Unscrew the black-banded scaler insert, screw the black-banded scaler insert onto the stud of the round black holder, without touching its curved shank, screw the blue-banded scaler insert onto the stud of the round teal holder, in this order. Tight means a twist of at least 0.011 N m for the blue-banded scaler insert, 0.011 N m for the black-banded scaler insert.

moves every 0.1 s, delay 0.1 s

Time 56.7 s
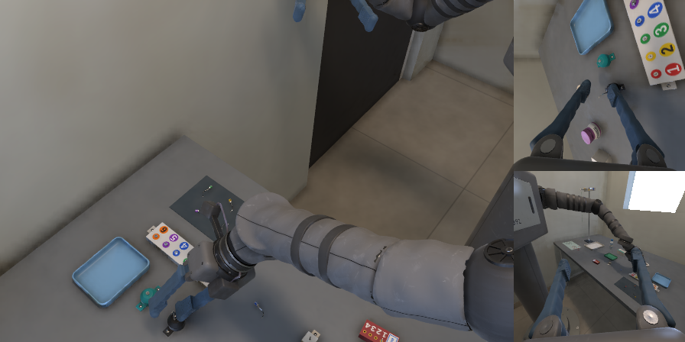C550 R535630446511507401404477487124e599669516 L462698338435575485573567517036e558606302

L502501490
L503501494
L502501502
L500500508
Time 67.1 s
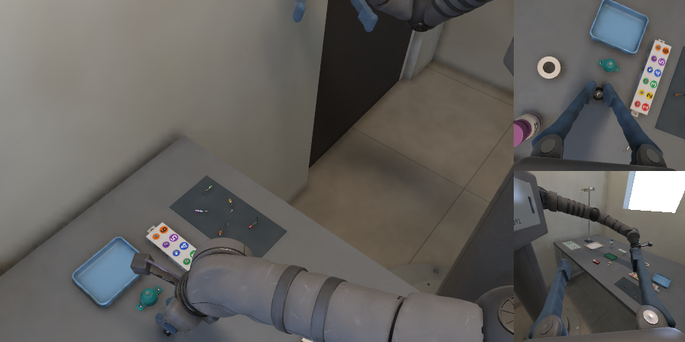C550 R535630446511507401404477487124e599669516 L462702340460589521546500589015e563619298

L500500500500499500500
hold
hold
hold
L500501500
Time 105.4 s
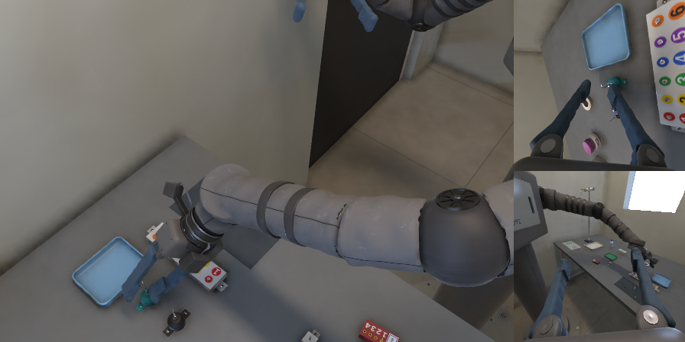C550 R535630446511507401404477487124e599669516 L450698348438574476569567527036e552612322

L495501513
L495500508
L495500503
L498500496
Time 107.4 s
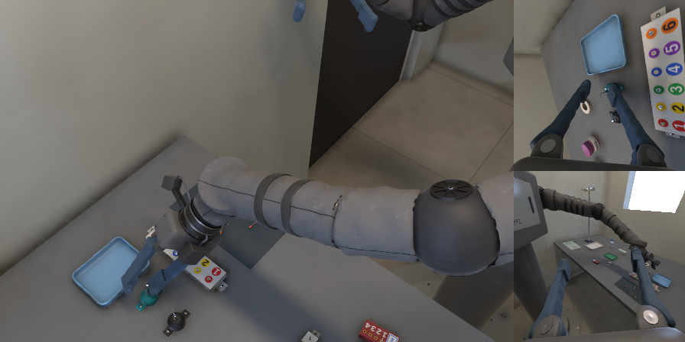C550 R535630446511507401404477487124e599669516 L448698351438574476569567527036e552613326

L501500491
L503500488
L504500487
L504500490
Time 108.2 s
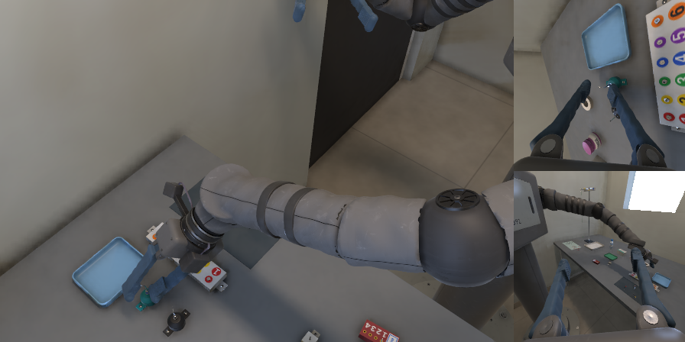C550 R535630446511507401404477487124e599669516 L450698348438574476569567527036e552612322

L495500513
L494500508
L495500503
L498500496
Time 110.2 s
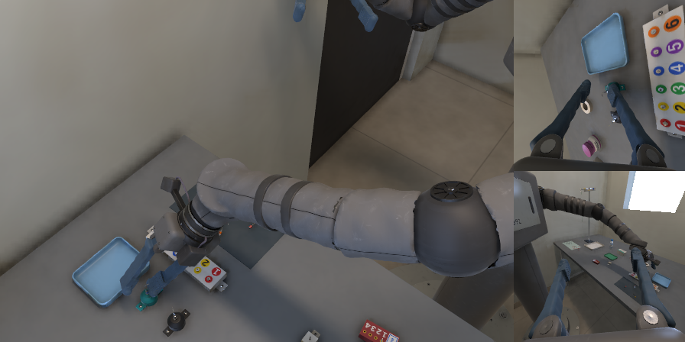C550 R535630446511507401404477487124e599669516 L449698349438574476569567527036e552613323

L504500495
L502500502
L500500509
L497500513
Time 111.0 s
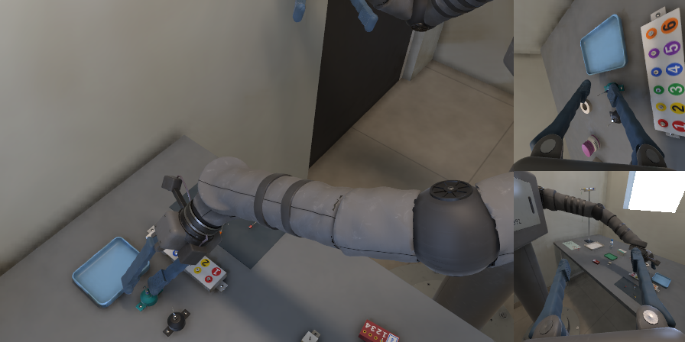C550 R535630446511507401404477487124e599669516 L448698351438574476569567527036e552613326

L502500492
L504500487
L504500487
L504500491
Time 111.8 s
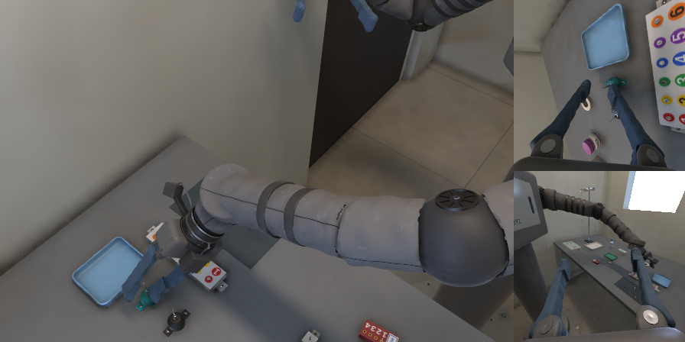C550 R535630446511507401404477487124e599669516 L449698348438574476569567527036e552612322

L495500512
L494500508
L495500503
L498500497
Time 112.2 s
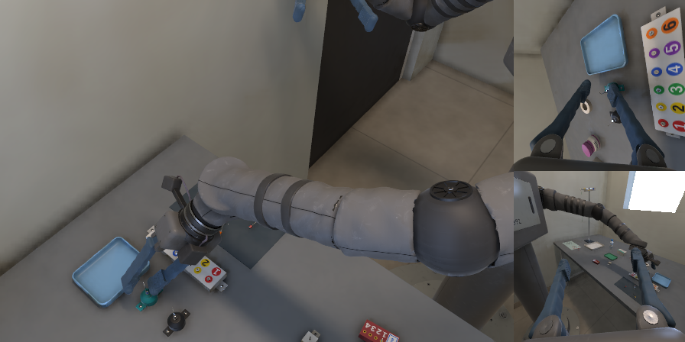C550 R535630446511507401404477487124e599669516 L448698351438574476569567527036e552613326

L502500492
L504500488
L504500487
L503500490
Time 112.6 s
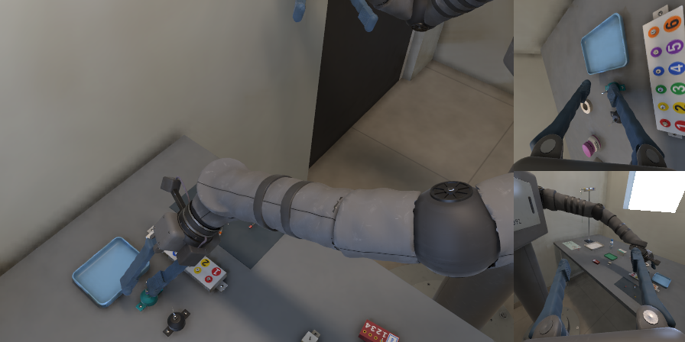C550 R535630446511507401404477487124e599669516 L449698349438574476569567527036e552613323

hold
L500500497
hold
hold
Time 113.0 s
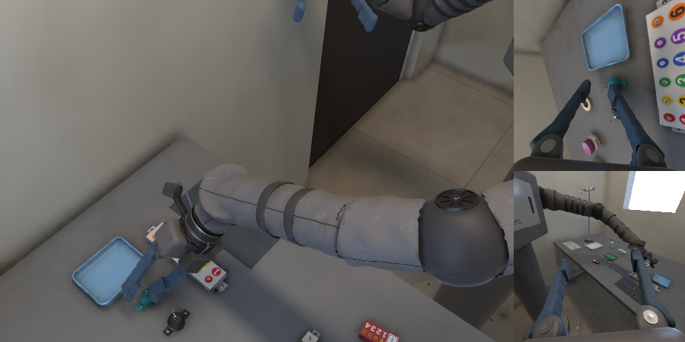C550 R535630446511507401404477487124e599669516 L449698347438574476569567527036e552612322

L501500500
L502500501
L501501505
L499501510
L497501513
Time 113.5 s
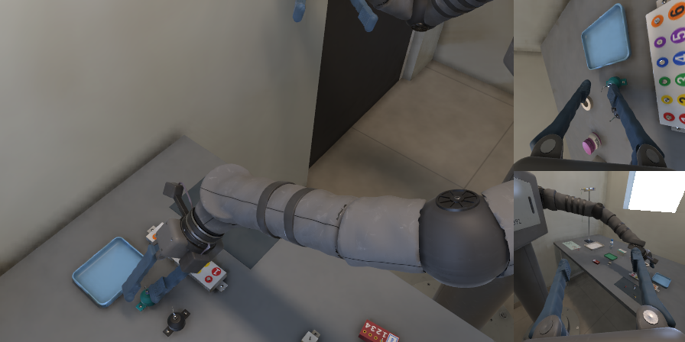C550 R535630446511507401404477487124e599669516 L449698348438574476569567527036e552612322

L495500513
L495500508
L495500503
L498500496
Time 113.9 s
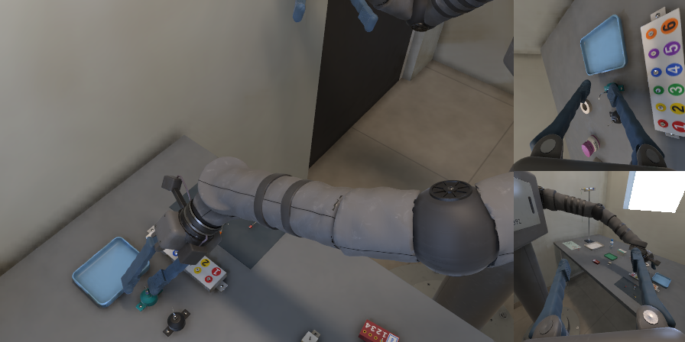C550 R535630446511507401404477487124e599669516 L448698351438574476569567527036e552614326

L502500491
L504500487
L504500487
L504500491
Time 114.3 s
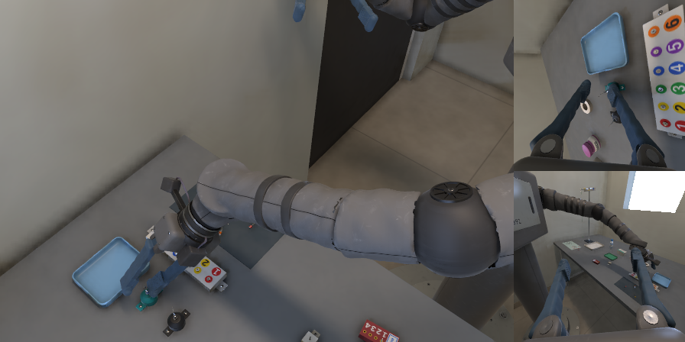C550 R535630446511507401404477487124e599669516 L449698349438574476569567527036e552613323

L504500496
L502500503
L499500509
L497500512
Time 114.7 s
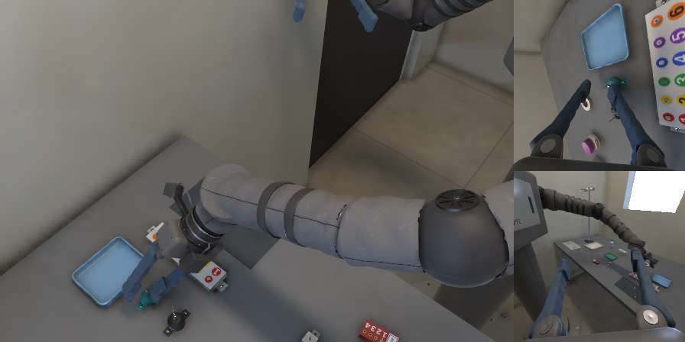C550 R535630446511507401404477487124e599669516 L450698348438574476569567527036e552612322

L495500513
L495500508
L495500503
L498500496
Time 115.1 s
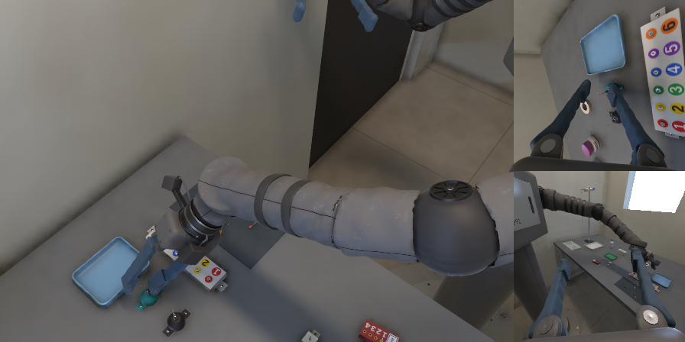C550 R535630446511507401404477487124e599669516 L448698351438574476569567527036e552614326

L501500492
L503500488
L504500487
L503500490
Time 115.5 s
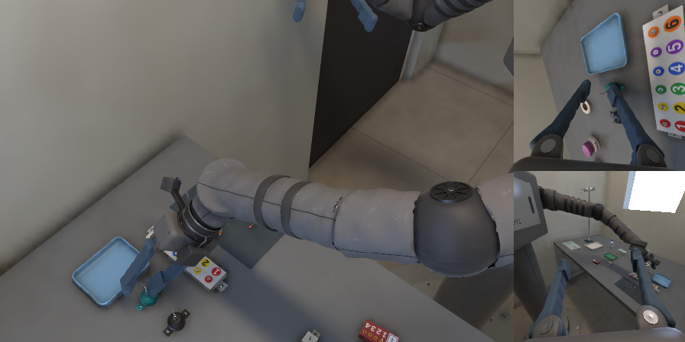C550 R535630446511507401404477487124e599669516 L448698349438574476569567527036e552613323

hold
L500500497
hold
hold
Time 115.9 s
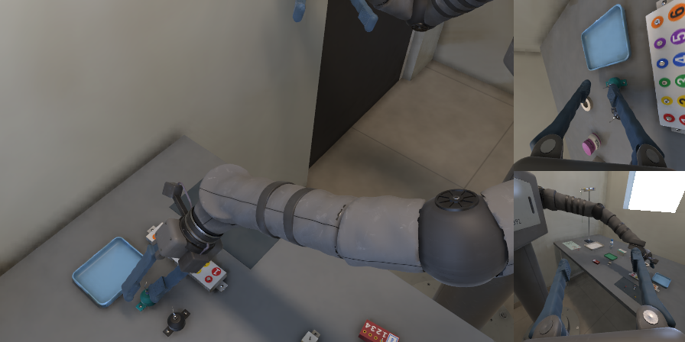C550 R535630446511507401404477487124e599669516 L449698347438574476569567527036e553613322

L501499500
L503499501501498501500
L504499502510488502500
L503500503519476503500
L502500503526467504500
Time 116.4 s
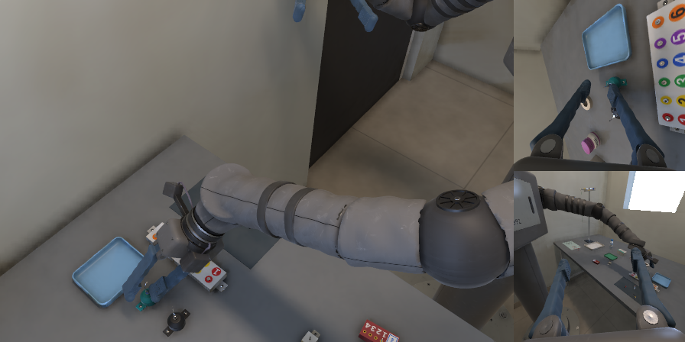C550 R535630446511507401404477487124e599669516 L450698348438575476566566535036e553613321

L501501502528463505500
L500502502529461506500
L500504502528460506500
L499504502527459506500
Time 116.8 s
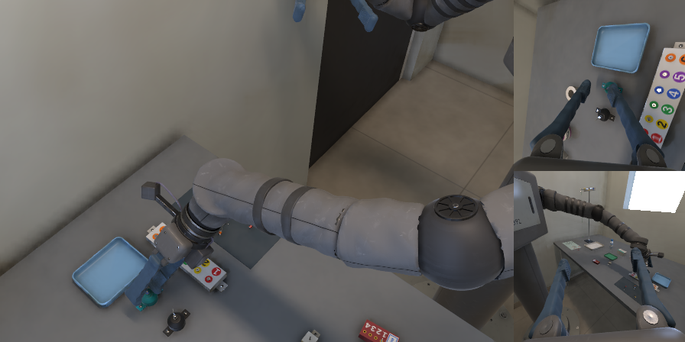C550 R535630446511507401404477487124e599669516 L450698348444579476539551577036e553617323

L499505502526459506500
L498506501526458506500
L498507501525458506484
L497508501524458506500
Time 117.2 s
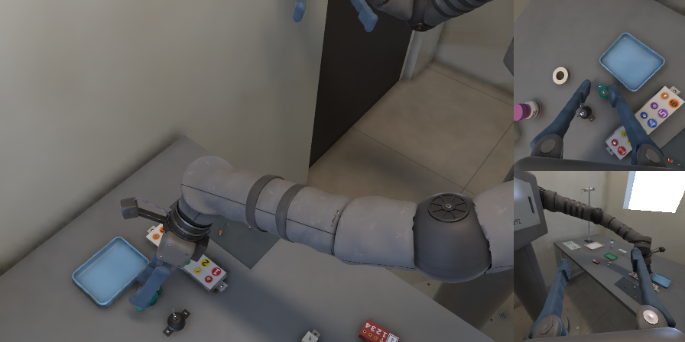C550 R535630446511507401404477487124e599669516 L450700349450583476494525597036e553621329

L497509501522460505479
L498507501516471504500
hold
L500502500503494501500
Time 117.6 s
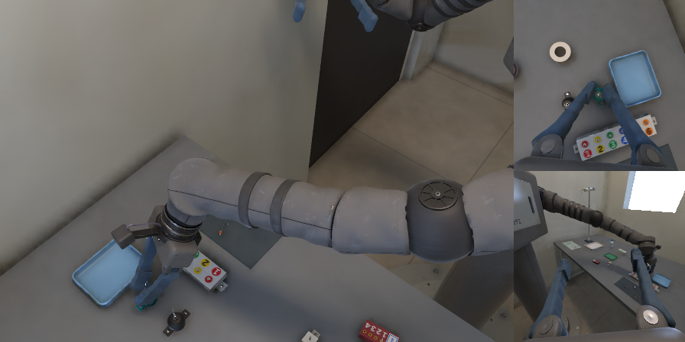C550 R535630446511507401404477487124e599669516 L449702349456587476453500588015e553624336

hold
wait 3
L500499500500500500485
hold
hold
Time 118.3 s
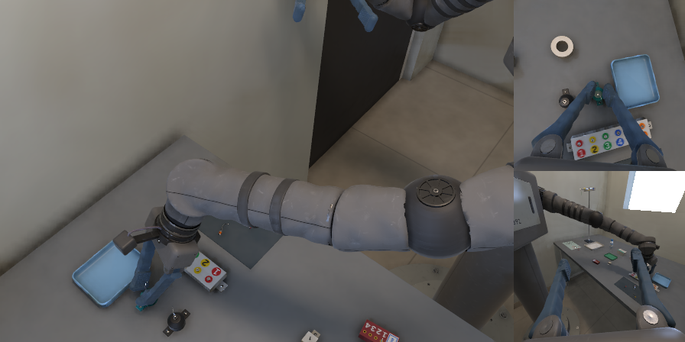C550 R535630446511507401404477487124e599669516 L449702349456587476452500587015e553624336

hold
hold
hold
hold
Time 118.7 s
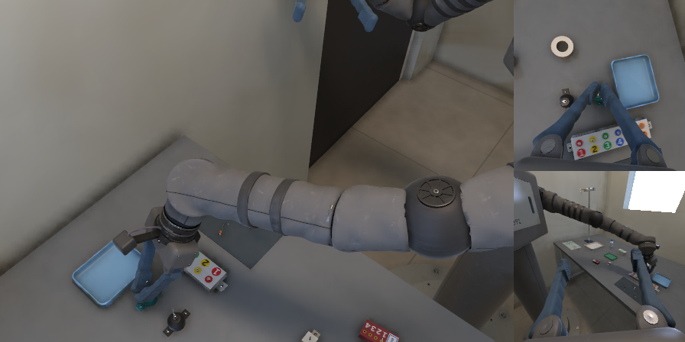C550 R535630446511507401404477487124e599669516 L449702349456587476452500587003e553624336

L500500500500504500500
L499500500500508500500
L499500501500513500500
L499500501500515500500
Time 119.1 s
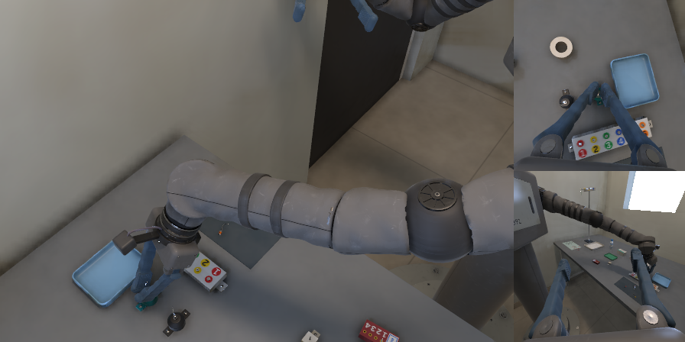C550 R535630446511507401404477487124e599669516 L449702349455587479458500591003e553624333

L499500501499517500500
L499500501500518500500
L499500501500518500500
L499500501500516500500
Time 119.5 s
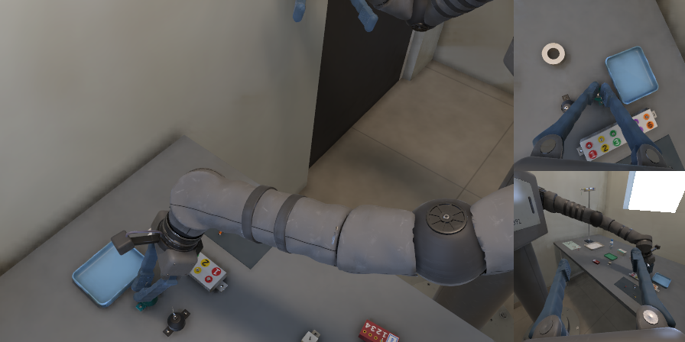C550 R535630446511507401404477487124e599669516 L449702350452587487474500597003e554624325

L500500501499515500500
L500500501499513501500
L500500501500512500500
L500500501500511500500
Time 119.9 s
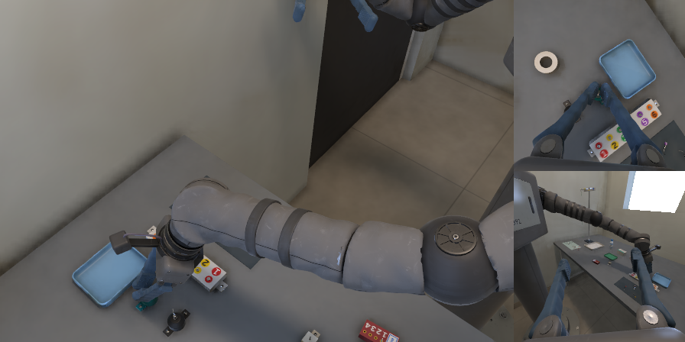C550 R535630446511507401404477487124e599669516 L449702350450586496492500600003e555624321

L500500501500511500500
L500500501500511500500
hold
L500500500500504500500
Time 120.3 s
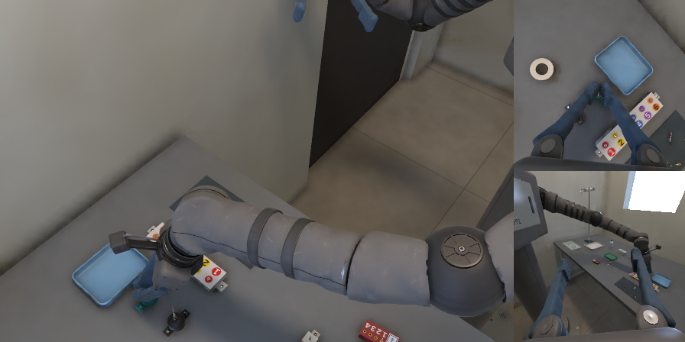C550 R535630446511507401404477487124e599669516 L449702351450587502504500600003e556625318

hold
hold
hold
L500500500500503500500
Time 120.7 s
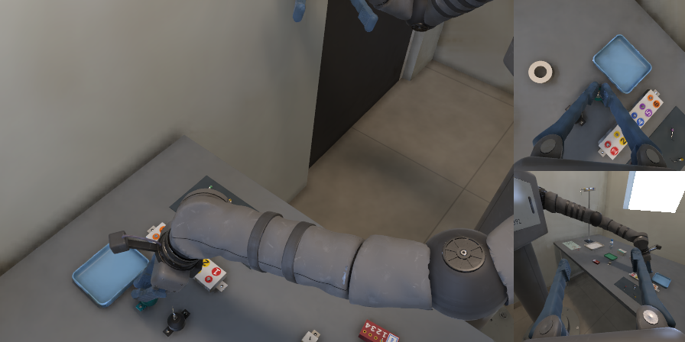C550 R535630446511507401404477487124e599669516 L449702351450587503505500600003e556625318

L500500501500506500500
L500500501500508500500
L500500501500509500500
L500500501500509500500
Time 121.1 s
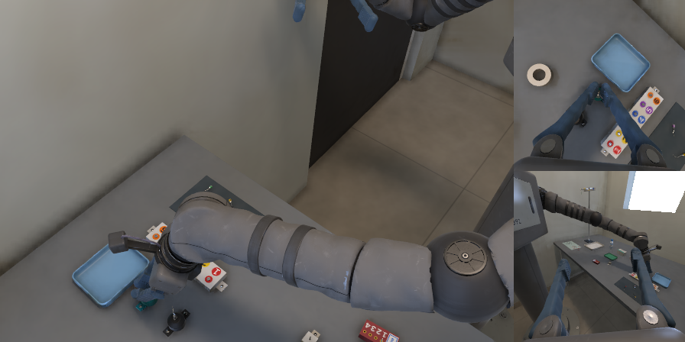C550 R535630446511507401404477487124e599669516 L449702351450587507513500599003e556625317

L500500501500509500500
hold
hold
hold
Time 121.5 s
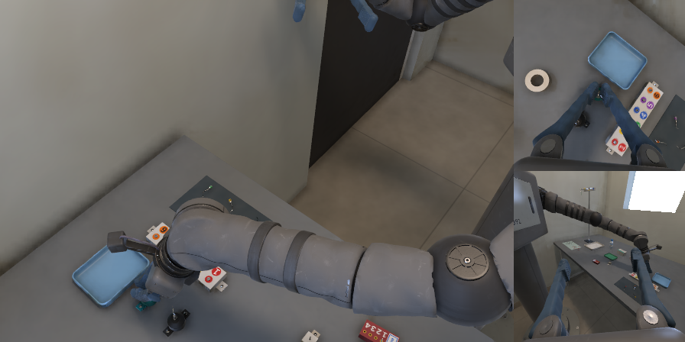C550 R535630446511507401404477487124e599669516 L449702351451587510520500598003e557625317

hold
hold
L500500500500500500528
hold
hold
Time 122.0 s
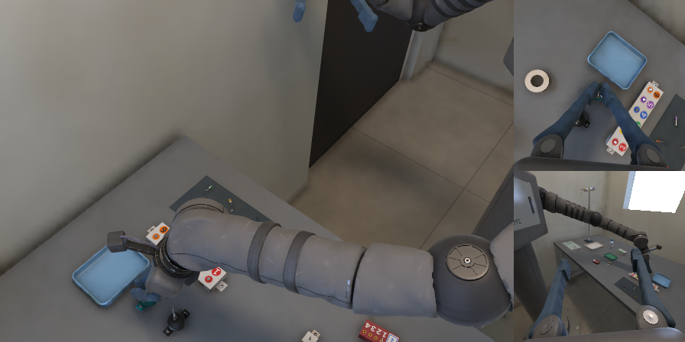C550 R535630446511507401404477487124e599669516 L449702351451587510520500598003e557625317

hold
hold
hold
L500492500
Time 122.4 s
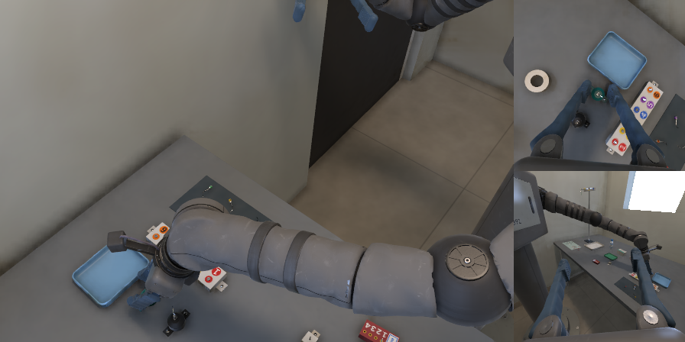C550 R535630446511507401404477487124e599669516 L449702351451587510520500598034e557625317

L500478500
L501462500500500501500
L503450499500499503500
L509444499500497506526
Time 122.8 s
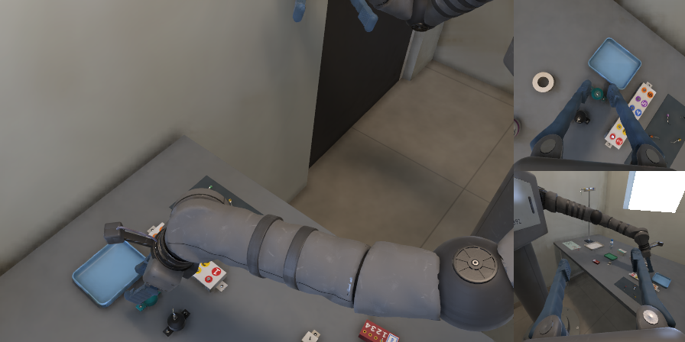C550 R535630446511507401404477487124e599669516 L449692351450586510520500598034e557620312

L519444498501495510500
L529448498502494512500
L538454498503494513500
L541459498503495512500
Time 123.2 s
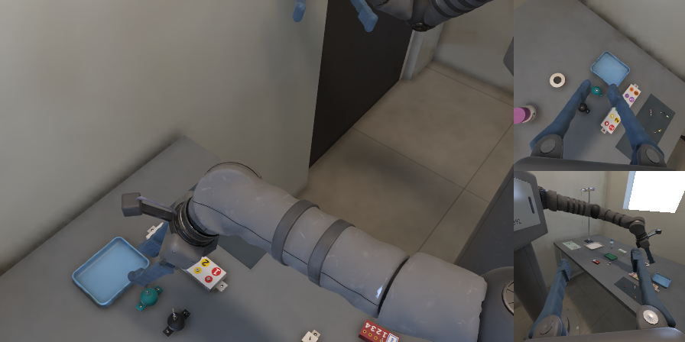C550 R535630446511507401404477487124e599669516 L457674350439579508514501599057e563612296

L542464498502495511500
L534472498502496509500
L521483499
hold
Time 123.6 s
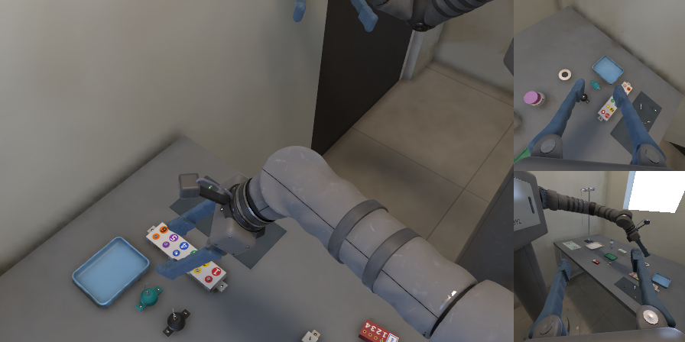C550 R535630446511507401404477487124e599669516 L469664350430571506509500600060e570609284

hold
L500500500500500500500
hold
hold
